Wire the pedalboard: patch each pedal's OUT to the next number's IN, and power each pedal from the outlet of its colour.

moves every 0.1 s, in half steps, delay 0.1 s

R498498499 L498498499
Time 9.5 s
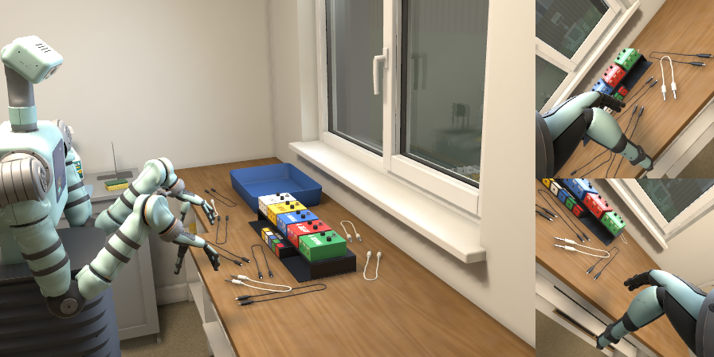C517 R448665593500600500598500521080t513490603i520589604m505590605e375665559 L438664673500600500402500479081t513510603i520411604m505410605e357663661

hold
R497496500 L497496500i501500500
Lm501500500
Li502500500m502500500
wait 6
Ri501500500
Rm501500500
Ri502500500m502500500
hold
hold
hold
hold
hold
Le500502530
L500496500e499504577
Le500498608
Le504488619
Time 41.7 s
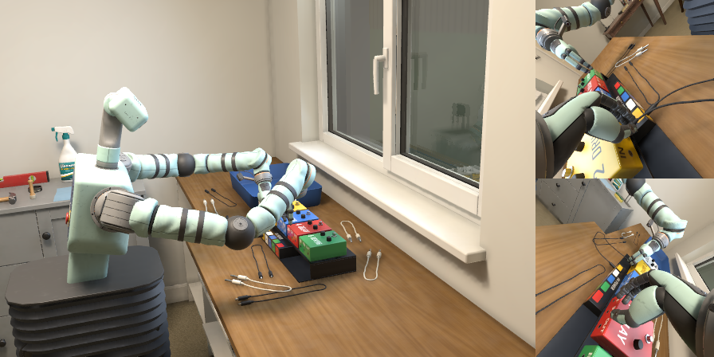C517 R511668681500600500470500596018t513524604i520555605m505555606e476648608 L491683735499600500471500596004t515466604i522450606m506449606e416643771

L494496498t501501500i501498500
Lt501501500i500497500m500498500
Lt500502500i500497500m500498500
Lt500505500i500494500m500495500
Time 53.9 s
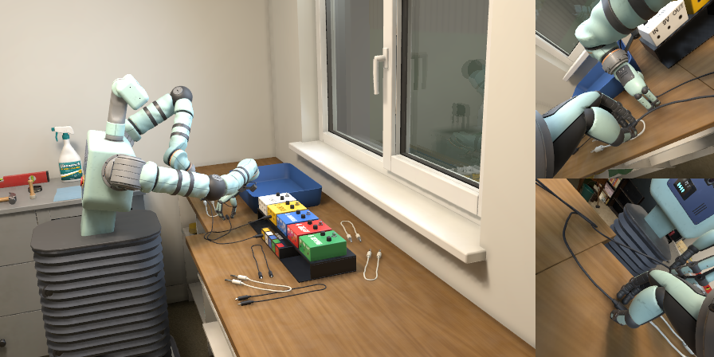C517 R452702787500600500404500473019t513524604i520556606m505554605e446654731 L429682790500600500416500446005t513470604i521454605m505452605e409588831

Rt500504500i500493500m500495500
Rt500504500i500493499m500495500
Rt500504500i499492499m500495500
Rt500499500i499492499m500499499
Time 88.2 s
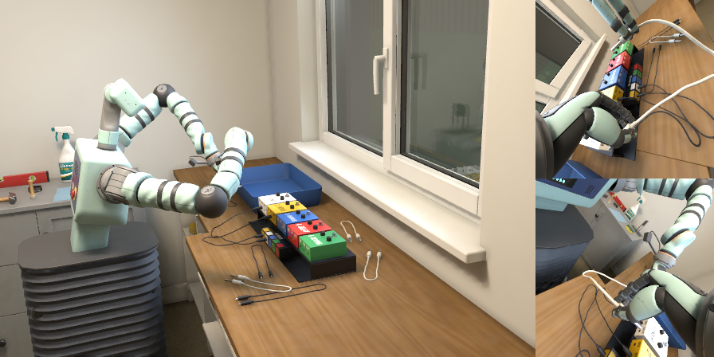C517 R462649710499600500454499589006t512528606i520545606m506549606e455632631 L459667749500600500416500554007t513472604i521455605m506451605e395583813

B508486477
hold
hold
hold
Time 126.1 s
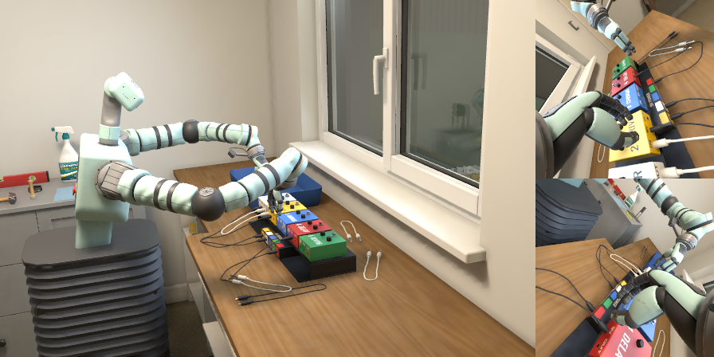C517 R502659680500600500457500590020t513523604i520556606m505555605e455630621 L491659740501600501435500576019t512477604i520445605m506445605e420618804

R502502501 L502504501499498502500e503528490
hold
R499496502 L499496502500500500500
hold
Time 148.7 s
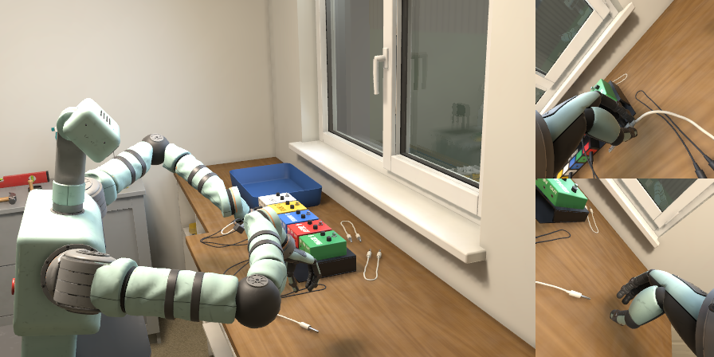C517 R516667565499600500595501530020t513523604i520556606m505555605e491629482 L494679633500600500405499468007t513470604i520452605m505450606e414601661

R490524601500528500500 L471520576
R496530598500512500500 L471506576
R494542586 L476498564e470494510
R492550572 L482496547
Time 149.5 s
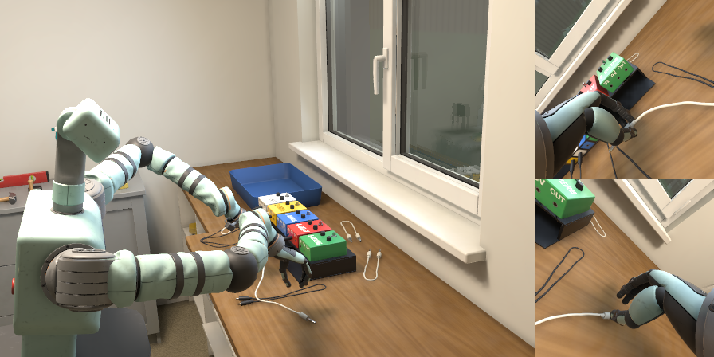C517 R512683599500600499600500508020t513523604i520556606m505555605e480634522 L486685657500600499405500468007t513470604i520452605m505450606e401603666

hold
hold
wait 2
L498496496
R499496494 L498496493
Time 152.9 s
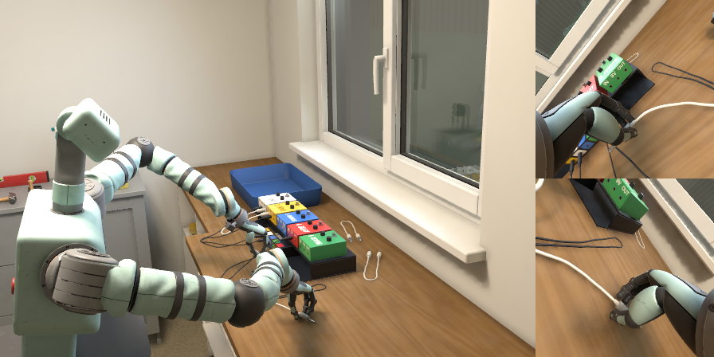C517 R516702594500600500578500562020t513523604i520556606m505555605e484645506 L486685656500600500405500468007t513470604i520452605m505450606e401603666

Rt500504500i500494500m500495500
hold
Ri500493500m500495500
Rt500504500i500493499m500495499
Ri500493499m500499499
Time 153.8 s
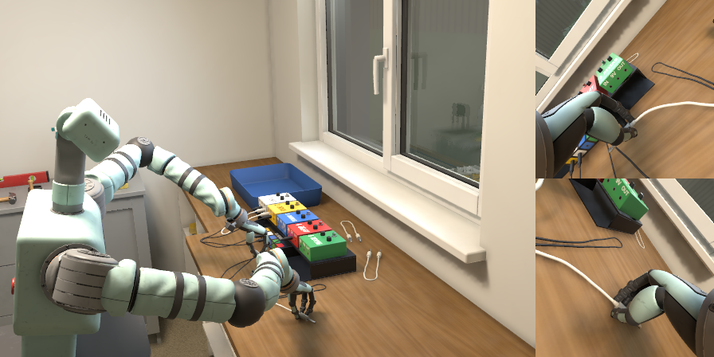C517 R516702594500600500578500562010t513526605i521546606m505551605e484645506 L486685656500600500405500468007t513470604i520452605m505450606e401603666

Rt502520493i498491496m499491496
R498486499m499491496
R498464499
R498438496 L497482498
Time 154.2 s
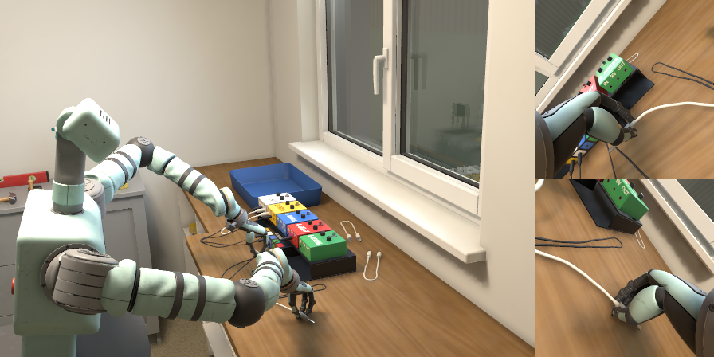C517 R516700594500600500578500562007t513528604i520546605m505549605e484643506 L486685656500600500405500468007t513470604i520452605m505450606e401603666

R498416496 L497456498
R496404495500496500500 L497430488501508498500
R489398491500490500500e517444488 L494414472500522500500
R479408481500476500500 L490422457500538500500
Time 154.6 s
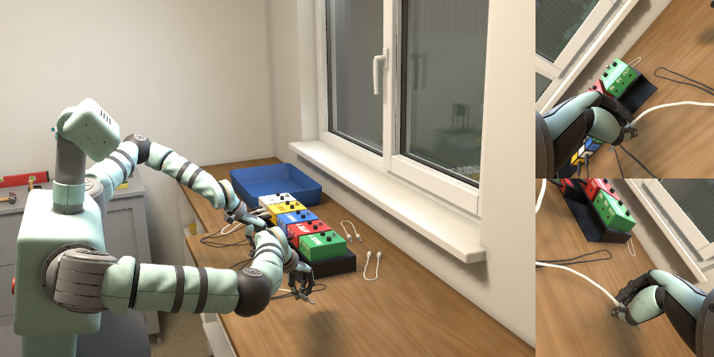C517 R515682593500600500577500564007t513528604i520546605m505549605e488633503 L486675655500600500404500473007t513470604i520452605m505450606e397598666

R466430469500458500500 L488446443500552500500
R458452463499446502500 L487464432500562500500
R458468463499444502500 L487468429500564500500
R464480468500452500500 L487468429498564499500
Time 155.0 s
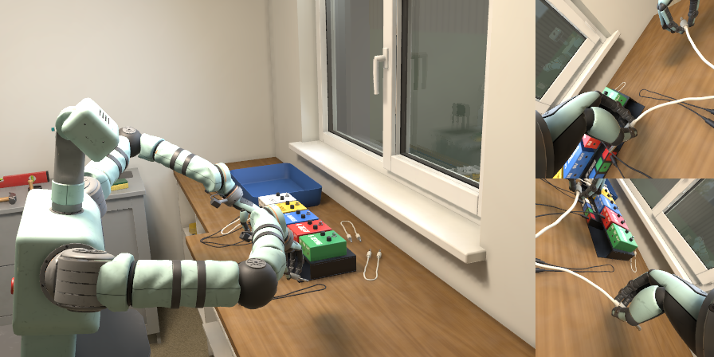C517 R509670588500600500557500582007t513528604i520546605m505549605e490629494 L483664645500600500400500506007t513470604i520452605m505450606e393595666

R471488475500464500500 L487468429497566500500
R481492483500476503500 L487470429499566502500
R492494491 L485470431500564500500
L487470429500564500500
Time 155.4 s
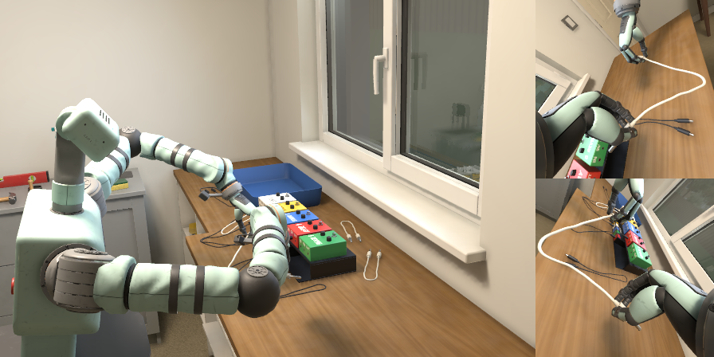C517 R503667583500600500532500595007t513528604i520546605m505549605e491629487 L481658630500600500415500553007t513470604i520452605m505450606e395596666

L487470429499564502500e541500489
L485470431499564502500
L487470432498562499500
L488476440497554500500
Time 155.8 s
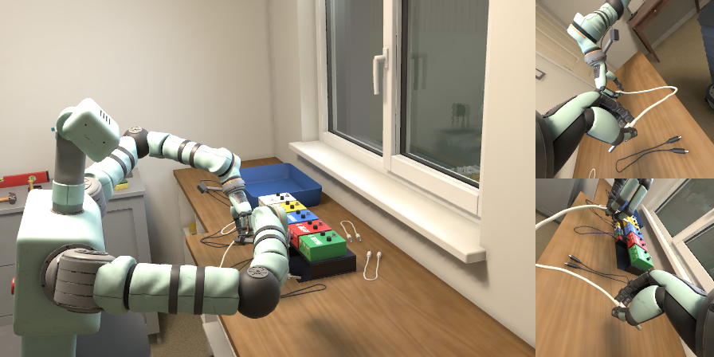C517 R503667583499600500531500595007t513528604i520546605m505549605e491629487 L478652615500600500449500586007t513470604i520452605m505450606e402596664

L490480454499540502500
L494486472500524500500
L496492489500510500500
hold
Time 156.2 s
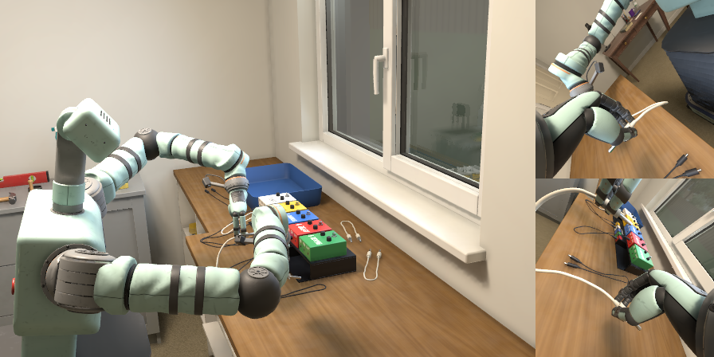C517 R503667583499600500531500595007t513528604i520546605m505549605e491629487 L476648605500600499478501598007t513470604i520452605m505450606e409597662

hold
hold
L500498497 B501502500
B503509500
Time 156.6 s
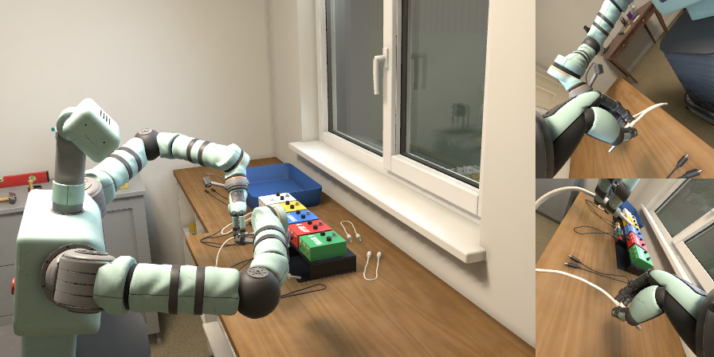C517 R503667583499600500531500595007t513528604i520546605m505549605e491629487 L476648605500600499479501598007t513470604i520452605m505450606e409597662

B506519500
R498498506498500499500 B509529500
B512537500
B515545500
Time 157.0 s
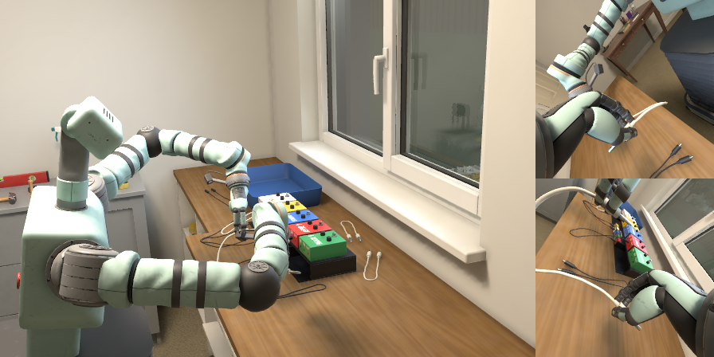C517 R503667592500600500531500595007t513528604i520546605m505549605e491629495 L476648614500600500479500598007t513470604i520452605m505450606e410597669

B517552500
R497498500 B518557500
B519561500
B520563500
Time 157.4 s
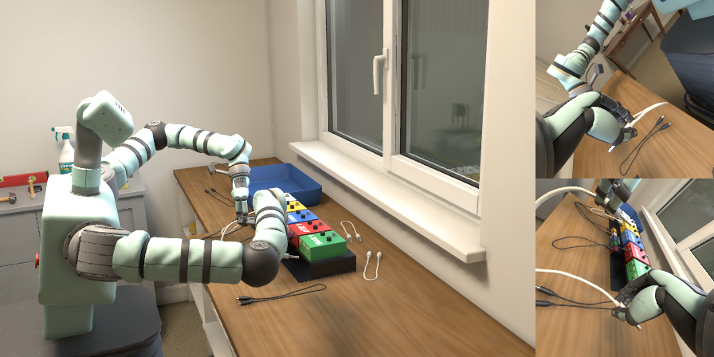C517 R503667617500600500531500595007t513528604i520546605m505549605e491629518 L476648640500600499479501598007t513470604i520452605m505450606e409597693

B521564500
B521562500
B519560499
B518556500
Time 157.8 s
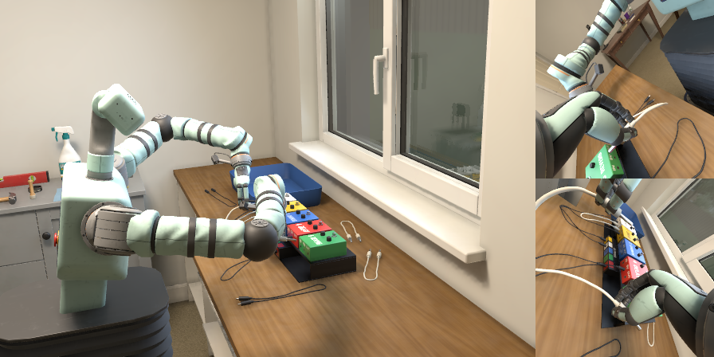C517 R503667647500600500531500595007t513528604i520546605m505549605e491629547 L476648670500600499479501598007t513470604i520452605m505450606e409597722

B516550500
B514543500
B511536500
B509527500
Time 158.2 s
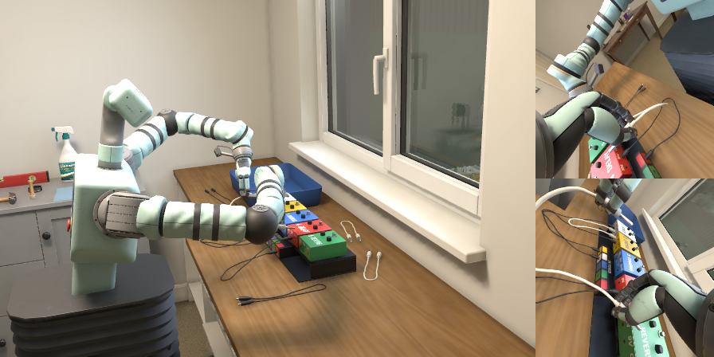C517 R502667669500600500531500595007t513528604i520546605m505549605e491629571 L476648692500600499479501598007t513470604i520452605m505450606e409597745

B506517500
hold
hold
hold
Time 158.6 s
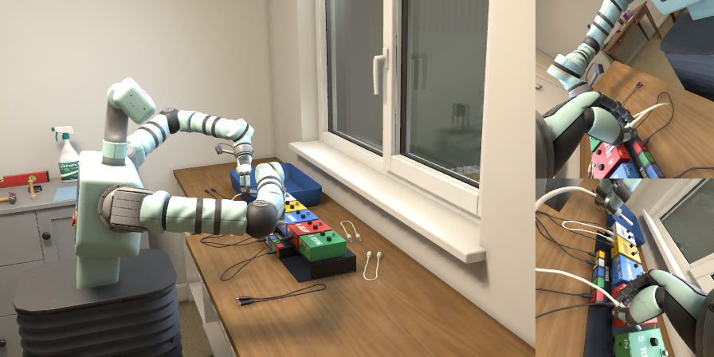C517 R502667675500600500531500595007t513528604i520546605m505549605e491629579 L476648698500600499479501598007t513470604i520452605m505450606e409597754

L497496498
hold
hold
hold
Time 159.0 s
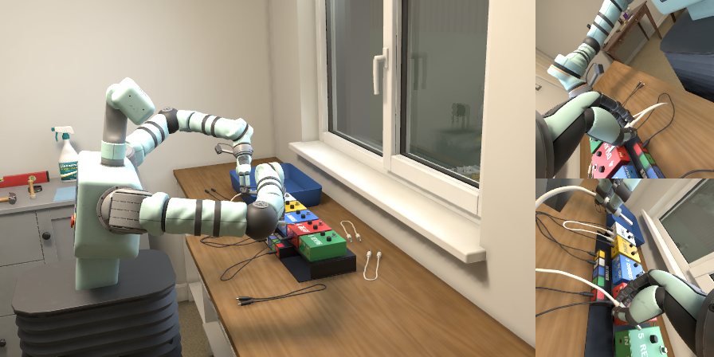C517 R502667675500600500531500595007t513528604i520546605m505549605e491629579 L476648697500600499479501598007t513470604i520452605m505450606e409597754

hold
hold
R500490474500486500500 L507512480
R501484453500470500500 L518530463500498500500
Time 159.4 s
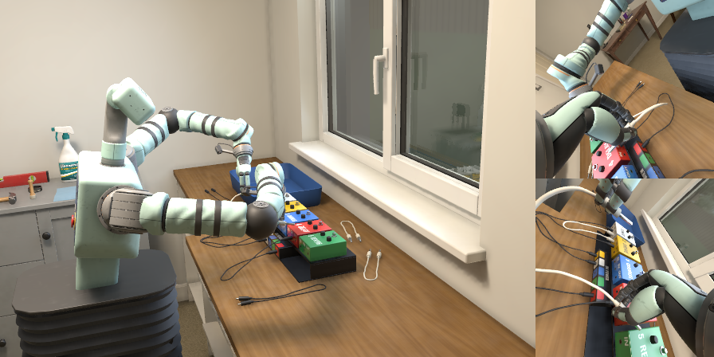C517 R502667674500600500530500596007t513528604i520546605m505549605e491629579 L476648697500600499479501598007t513470604i520452605m505450606e409597754

R505478431500456500500 L529546446500498503500
R508472415500446500500 L533558434500498503500
R505470415500442500500 L537562430
R498470428500440500500 L537564430500498500500e566532457
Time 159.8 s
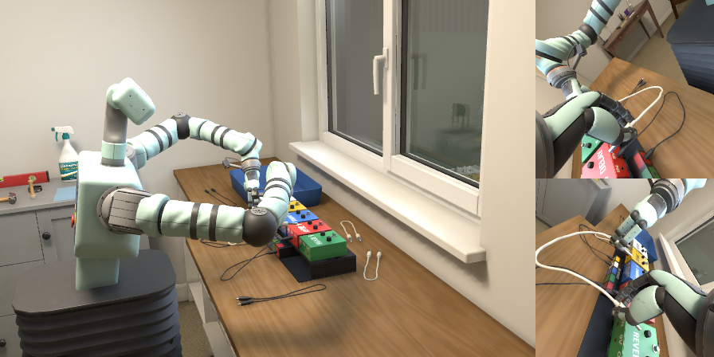C517 R504662659501600500495500600007t513528604i520546605m505549605e490628567 L483660685498600499478500598007t513470604i520452605m505450606e420601749

R491470450499440502500 L536570440500496500500e564536453
R484468472499440502500 L539574452e558548454
R477468497499440502500 L540570468e549554457
R471468518499438502500 L542558482
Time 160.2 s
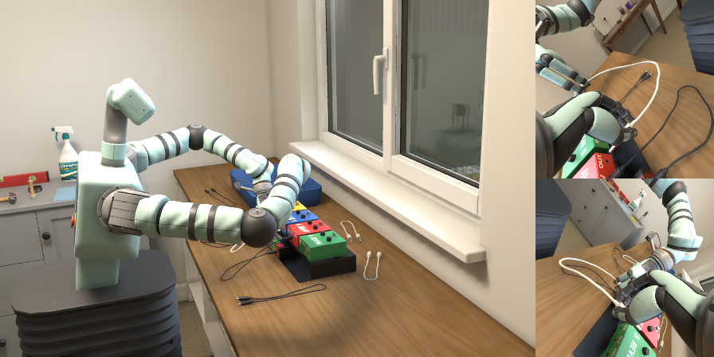C517 R502656650500600500452500588007t513528604i520546605m505549605e490627563 L492676673497600499476500597007t513470604i520452605m505450606e433610740

R467470530500440500500 L538536497
R464474533500446500500 L530520508
R471476528500458500500 L517506508
R480482520500472500500
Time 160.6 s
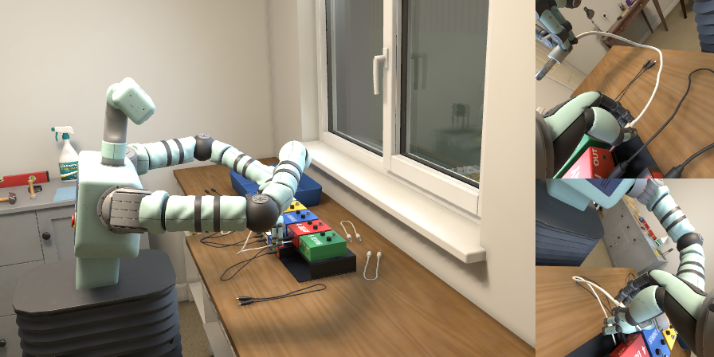C517 R495650657500600500418499557007t513528604i520546605m505549605e491622579 L500684673497600499476500597007t513470604i520452605m505450606e439618733

R488490509500486500500
hold
hold
hold
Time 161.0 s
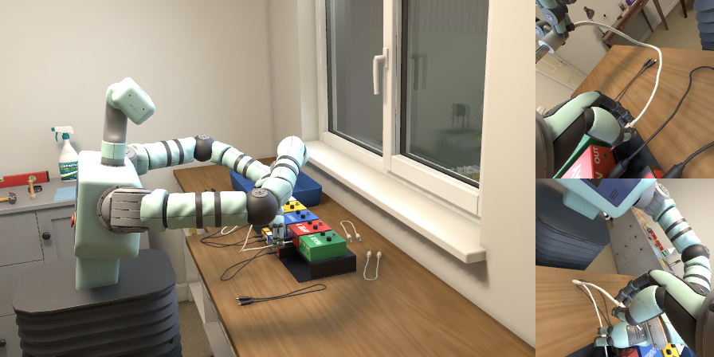C517 R493649658500600500414499552007t513528604i520546605m505549605e491621582 L500684673498600499476500597007t513470604i520452605m505450606e439618733

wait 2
R497498500
L497496500
hold
R496496499
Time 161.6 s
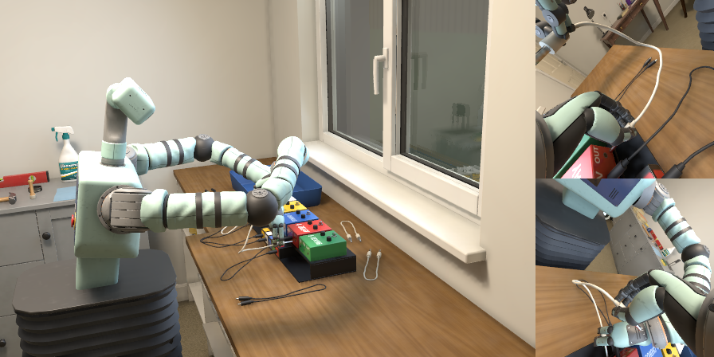C517 R493649658500600500415499552007t513528604i520546605m505549605e491622582 L500684673498600499476500597007t513470604i520452605m505450606e439618734

hold
hold
hold
L502498501500502500500
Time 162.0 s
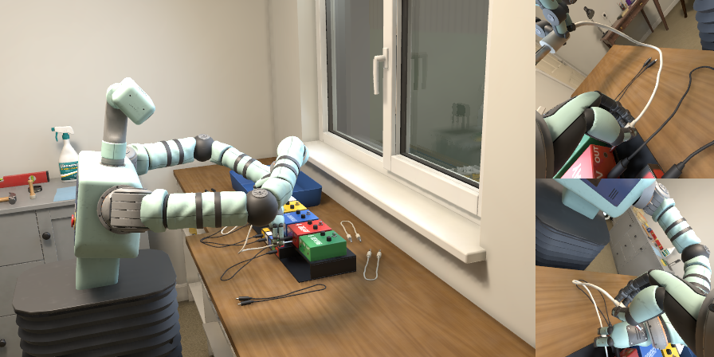C517 R493649659500600500415499552007t513528604i520546605m505549605e491622582 L500684673498600499476500597007t513470604i520452605m505450606e439618734

L506500502502504501500
L508498503
L509496502500502500500
L509496502
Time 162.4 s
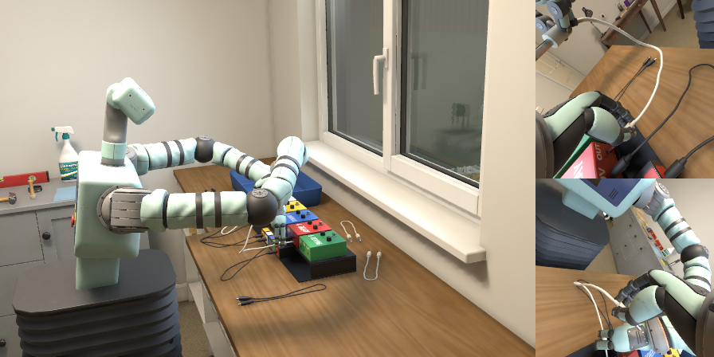C517 R493649659500600500415499552007t513528604i520546605m505549605e491622582 L502684674497600500478500598007t513470604i520452605m505450606e440619732

L508498503
hold
hold
L498496499
hold
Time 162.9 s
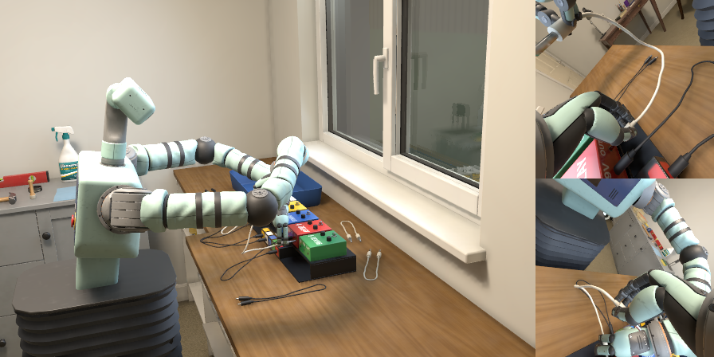C517 R493649659500600500415499552007t513528604i520546605m505549605e491622582 L504684674497600500478500598007t513470604i520452605m505450606e441620731

L500496500t502481492i498510496m500511495
L508498503
L516498505
L520500507
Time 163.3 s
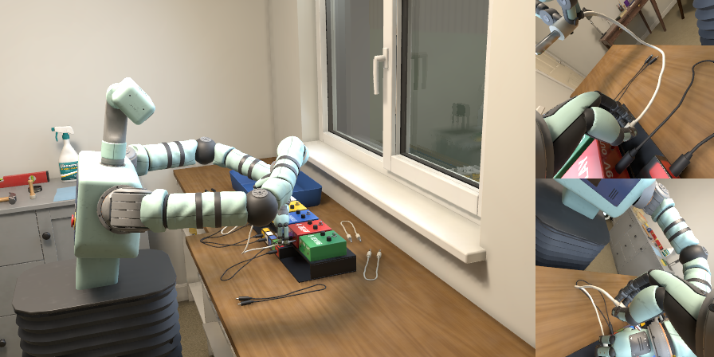C517 R493649659500600500415499552007t513528604i520546605m505549605e491622582 L505684675497600500478500598007t513470604i520452605m505450606e441620731

L523500510e511526483
R500498500 L526500512e511532479
L531500516e511528476
L525500514e509518482
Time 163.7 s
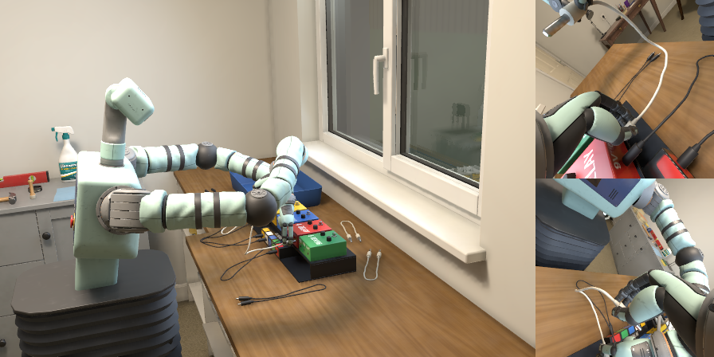C517 R493649658500600501415500552007t513528604i520546605m505549605e491622582 L509684676497600499479500598007t516469604i521450606m505449606e444626726

hold
hold
hold
L510500507t499480491i497513495m499513494
L511500509t499479491
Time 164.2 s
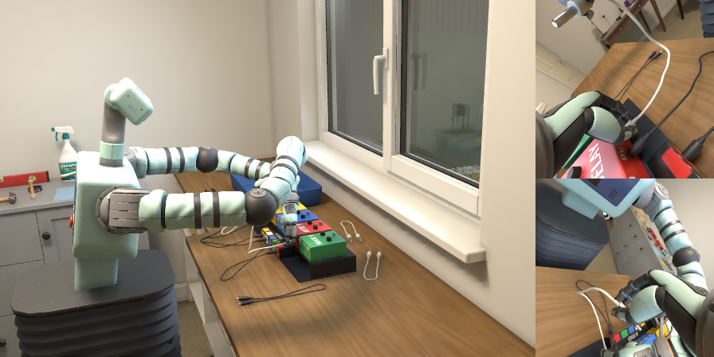C517 R493649658500600501415499552007t513528604i520546605m505549605e491622583 L510684677497600499479500598007t516469604i521450606m505449606e444627726

hold
hold
L502500501t499484494i496510497m500510496
L494500495t499495498i498504499m500504498
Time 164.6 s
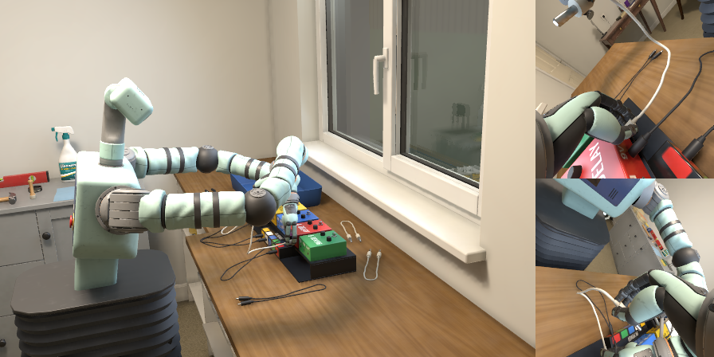C517 R493649658500600500415499552007t513528604i520546605m505549605e491622583 L510684677497600499479500598006t517468604i522450606m505449606e444627726

Lt500501500i500499500m500499500
L496500499t501501500i501498500
Lt501501500i501497500m500497500
Lt500501500i500497500m500497500
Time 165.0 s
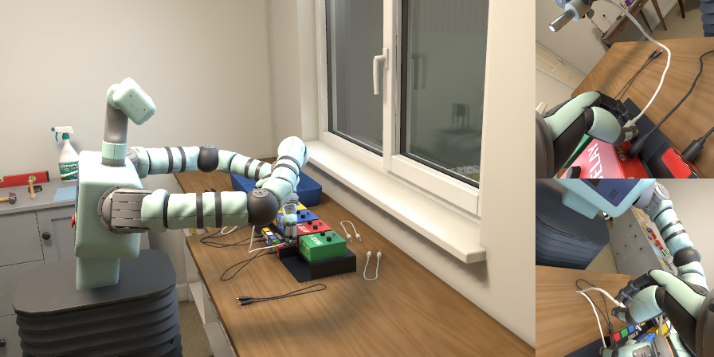C517 R494649659499600500415499552007t513528604i520546605m505549605e491622583 L510685677497600499478500598010t517471604i523448606m505448606e443626727

Lt500503500i500496500m500496500
Lt500503499
L497496498
L495496496t498502500i499499499m500500499
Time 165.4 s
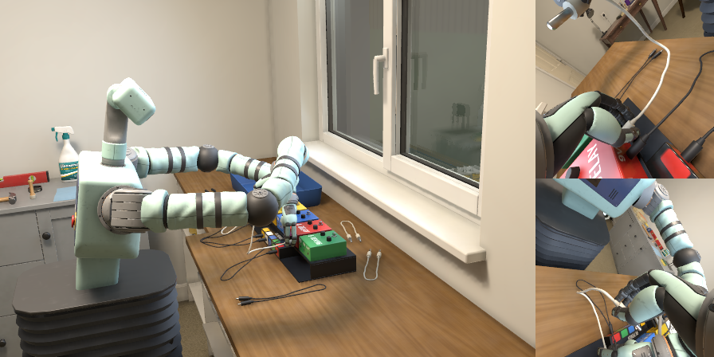C517 R493649659500600500415499552007t513528604i520546605m505549605e491622582 L510685677497600500478500598017t517473604i523445606m505444606e443626728

Lt497502500i498500499m500501499
Lt497501501i498501500
Lt497501501
Li499501500
R496508499500506500500 L496486499t499501500i499500500
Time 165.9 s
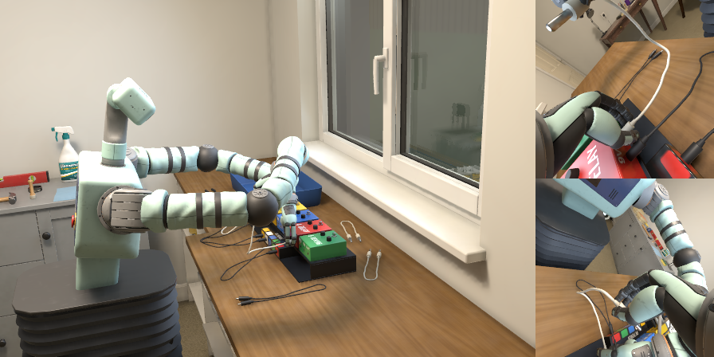C517 R493649659500600500415499552007t513528604i520546605m505549605e491622582 L510685676497600500478500598018t513476604i521445606m505444605e443626728

R492528497500518500500 L491468498
R489550494498532499500 L484450495t500501500i500499500
R488570493498544499500 L473434492
R488580493501550498500 L484436495500488500500
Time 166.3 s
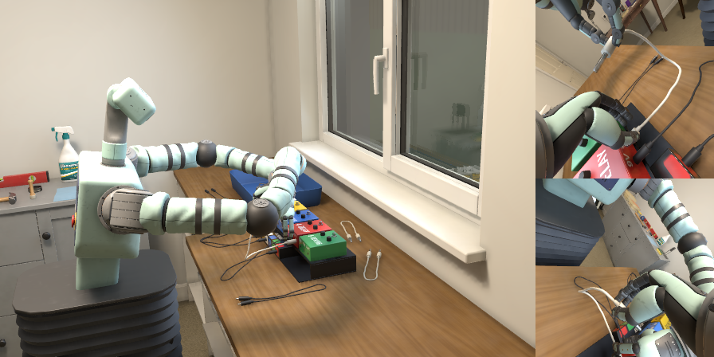C517 R492660658500600499429501570007t513528604i520546605m505549605e491630575 L507675675497600500478500598019t513477605i520445605m505444605e441620731

R486578495501550498500 L512452497500466500500e496460505
R488568496501542498500 L536470500500452497500e505464494
R491550495501532498500 L544482501501450496500
R492530497500520500500 L542488502501458496500
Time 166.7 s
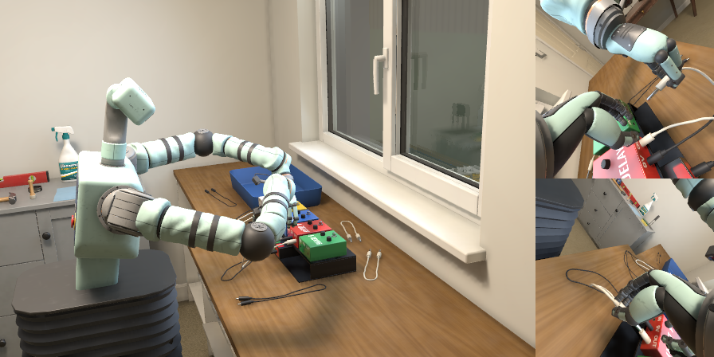C517 R490674657501600500452501588007t513528604i520546605m505549605e488638568 L512668675499600499453500588020t513477605i520444605m505444605e440613732

L532490502500468497500
L517494501501480498500
hold
L499496502
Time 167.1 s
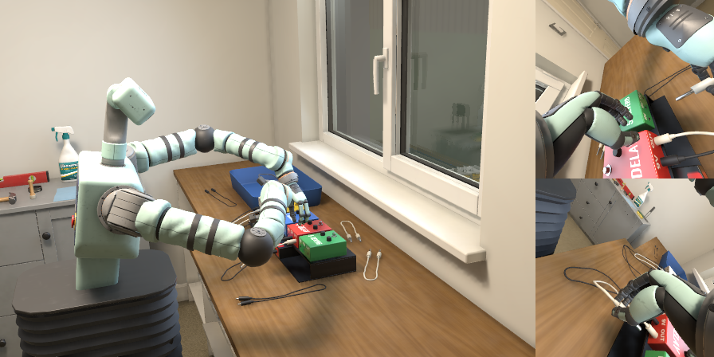C517 R489677657501600500458501591007t513528604i520546605m505549605e488640566 L518667676500600500436500577020t513477605i520444605m505444605e442609730

hold
hold
hold
R516508505501502498500 L491500518
R537518511502504497500 L484502541
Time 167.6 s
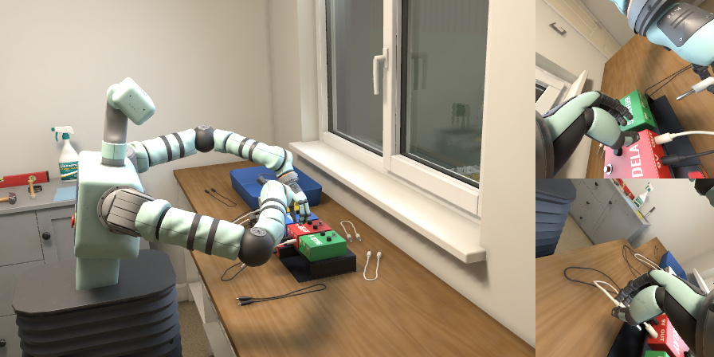C517 R489677657501600500458501591007t513528604i520546605m505549605e488640566 L518667676500600500436500577020t513477605i520444605m505444605e442609730

R548522517504504495500 L478502561
R549524518504504495500 L474502576500502500500
R542520515 L470504578e467510540
R530512510 L474504573500502500500e469508534
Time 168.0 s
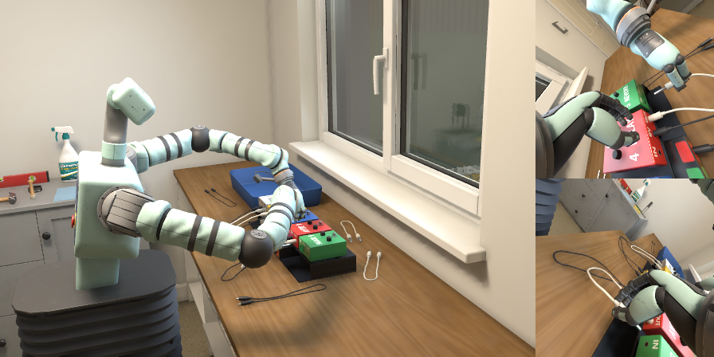C517 R501683661503600502460499592007t513528604i520546605m505549605e487644571 L513668691500600500437500577020t513477605i520444605m505444605e433611740

R516504505 L479502557
L485500539500502500500
L491498518
hold
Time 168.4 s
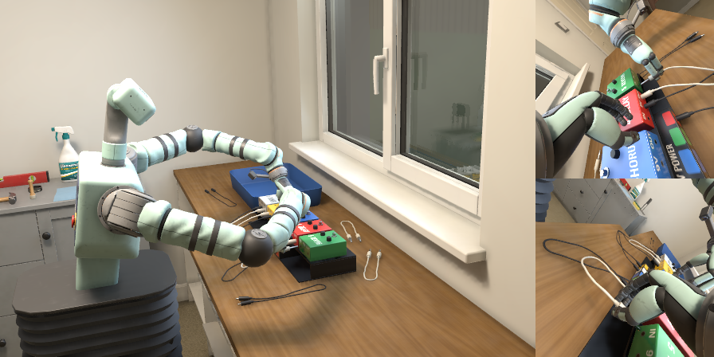C517 R504684662503600502460499592007t513528604i520546605m505549605e487644573 L510669702501600500438501578020t513477605i520444605m505444605e429612745

hold
hold
L498496499
hold
L498496499
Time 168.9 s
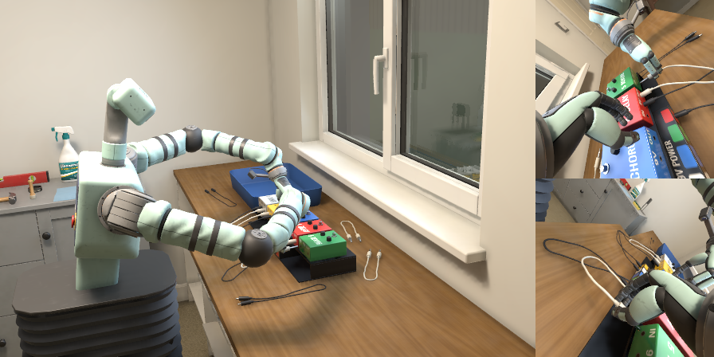C517 R504684662503600502460499592007t513528604i520546605m505549605e487644573 L510669702500600500438500578020t513477605i520444605m505444605e428612745

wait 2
R503496500499502502500 L498496499
R507496500498504503500
R507496500
R509496502
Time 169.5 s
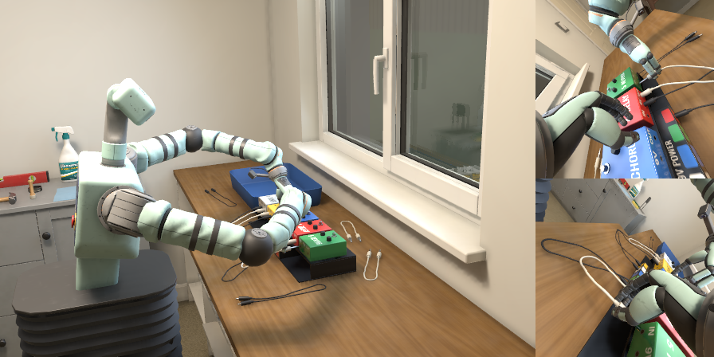C517 R505684662502600501462500592007t513528604i520546605m505549605e487644574 L510669702500600500438500578020t513477605i520444605m505444605e429612745

R509496502
R508496503
hold
hold
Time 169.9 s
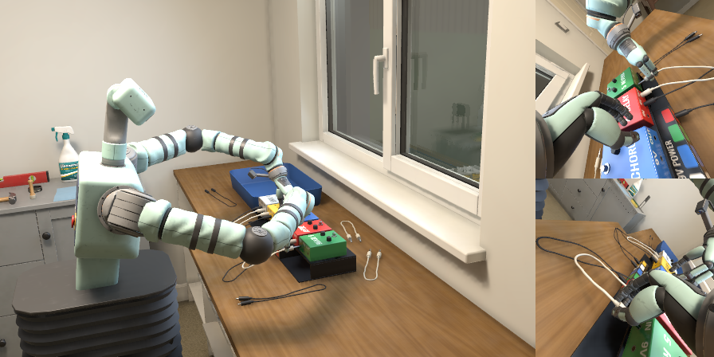C517 R507684663502600501462500592007t513528604i520546605m505549605e487643576 L510669702500600500438500578020t513477605i520444605m505444605e429612745

hold
R509498502
R518498503t502520493i498491497m500490496
R522498504 L498498499
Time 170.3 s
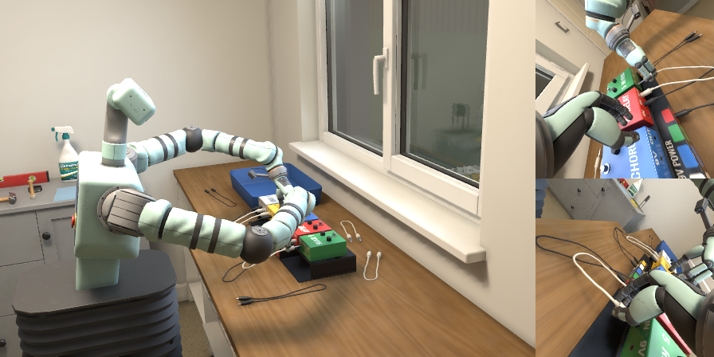C517 R508684663502600501462500592007t513528604i520546605m505549605e487643576 L510669702500600500438500578020t513477605i520444605m505444605e429612745

R525498504
R529500505i498488496m499488495
R532500504
R528500504
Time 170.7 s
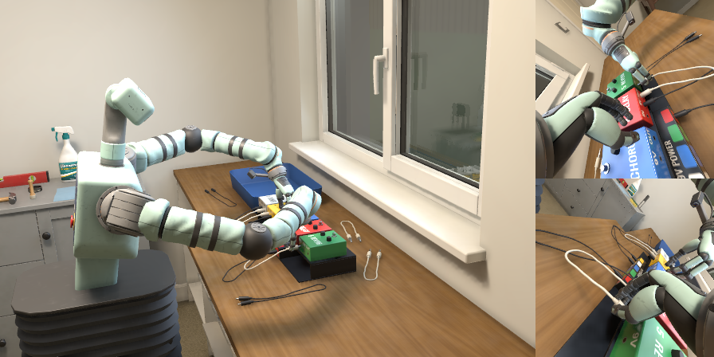C517 R512684664501600501461500592006t516530604i521549606m506550606e487643580 L509669702501600500438501578020t513477605i520444605m505444605e429613745

Rt499519492m498487494
hold
hold
R501502496
